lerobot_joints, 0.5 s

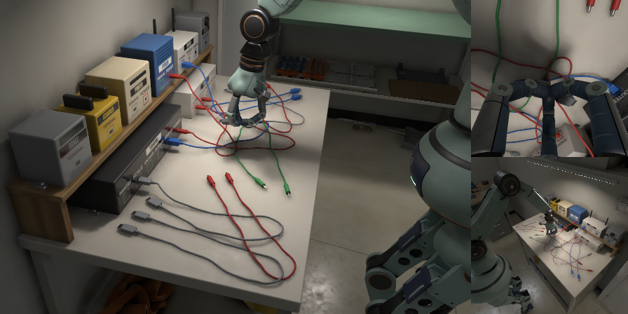R joints 1 37 102 12 28 -19, 527 13 72, 12 9 -99, 98 13 14, 0, tips 0 -8 131, 8 4 132, -7 2 132. Torso joints 307. Base. Camera 324 915 565, 19 -82 -54, -97 -25 4
{"j1.pos": 1.1, "j2.pos": 37.5, "j3.pos": 102.4, "j4.pos": 11.8, "j5.pos": 28.1, "j6.pos": -19.3, "grip.pos": 0, "thumb_x.pos": 0.0, "thumb_y.pos": -7.7, "thumb_z.pos": 131.0, "index_x.pos": 8.3, "index_y.pos": 4.1, "index_z.pos": 132.2, "middle_x.pos": -6.6, "middle_y.pos": 2.2, "middle_z.pos": 132.3, "t1.pos": 307.0, "forward.pos": 0.0, "left.pos": 0.0, "turn_left.pos": 0.0}

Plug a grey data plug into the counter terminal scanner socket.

{"j1.pos": -8.5, "j2.pos": 45.3, "j3.pos": 93.0, "j4.pos": 14.9, "j5.pos": 26.7, "j6.pos": -20.4, "grip.pos": 5, "thumb_x.pos": 0.0, "thumb_y.pos": 5.9, "thumb_z.pos": 120.0, "index_x.pos": -12.8, "index_y.pos": -7.4, "index_z.pos": 112.7, "middle_x.pos": 14.4, "middle_y.pos": -8.3, "middle_z.pos": 111.8, "t1.pos": 307.0, "forward.pos": 0.0, "left.pos": 0.0, "turn_left.pos": 0.0}
